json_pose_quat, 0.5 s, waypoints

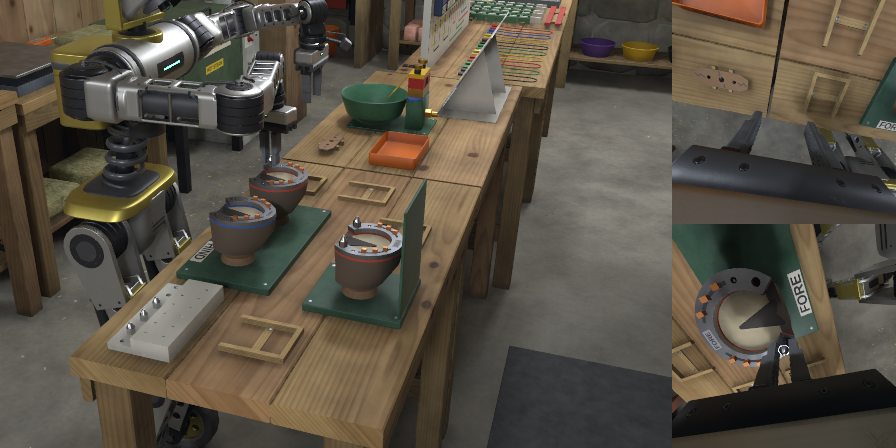R 300 77 1006, 0 0 -100, -98 19 0, 15. L 300 390 1063, 0 0 -100, -7 -100 0, 60. Base. Camera 864 -1457 1653, -23 87 -44, 96 27 2
{"right": {"position": [0.300, 0.077, 1.006], "rotation": [0.002, -0.635, 0.772, 0.000], "gripper": 0.015}, "left": {"position": [0.300, 0.390, 1.063], "rotation": [0.002, -0.999, 0.035, 0.000], "gripper": 0.060}, "base": [0.000, 0.000, 0.000]}

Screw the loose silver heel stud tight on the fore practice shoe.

{"right": {"rotation": [-0.002, -0.141, 0.990, 0.001], "gripper": 0.000}}
